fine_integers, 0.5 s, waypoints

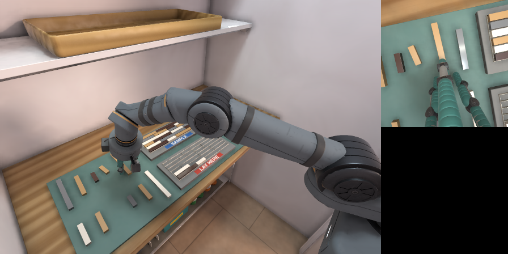R 763 282 40, 35 -1 -94, 46 -87 18, 38. Camera 256 472 612, 54 -58 -61, -71 -70 4
76286,28249,4004,28983,7626,5203,3805

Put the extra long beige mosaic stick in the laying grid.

76290,28246,3004,29033,7673,5317,2804
